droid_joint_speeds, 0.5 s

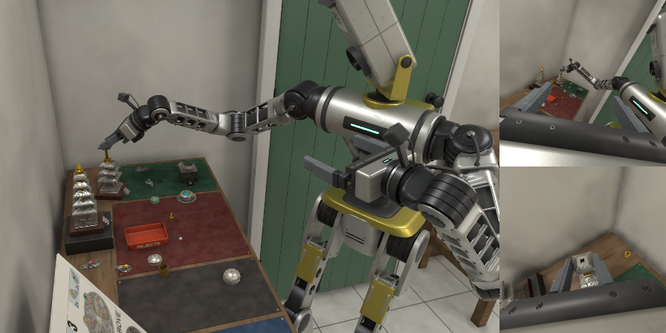R joints -11 54 37 95 -155 68 34, 390 -699 184, 49 -63 -60, -79 -62 1, 36. L joints 59 31 -20 92 -50 84 -35, 420 88 441, -25 -97 -7, -96 24 12, 110. Torso joints 422. Base. Camera 1032 393 750, -69 -56 -46, -65 76 6

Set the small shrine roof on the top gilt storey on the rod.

[-0.03, -0.11, -0.07, -0.05, -0.09, -0.15, 0.03, 0.75, 0.00, 0.00, 0.00, 0.00, 0.00, 0.00, 0.00, 0.00, 0.000, 0.000, 0.000, 0.000]
